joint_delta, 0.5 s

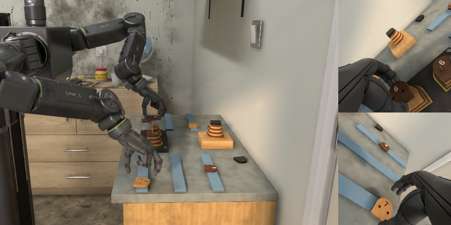R joints 100 88 -125 135 34 -56 73, 407 -324 46, 0 0 -100, 99 -11 0, 58, tips 12 3 105, 20 74 105, 5 74 105, -8 34 55, -18 33 50. L joints 108 24 -123 128 50 -73 117, 436 46 85, 0 0 -100, -100 -2 0, 37, tips 12 -13 105, 20 -62 105, 5 -62 105, -9 -36 47, -18 -35 43. Torso joints 672. Base. Camera 439 -1103 423, 5 96 -27, 100 -4 2

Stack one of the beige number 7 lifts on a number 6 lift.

R458478481467440542542483t500508500i500490500m500490500r500500500l500500499 L483501494493481504510485t501488498i499506499m500505499r500500500l501501501 B500500500
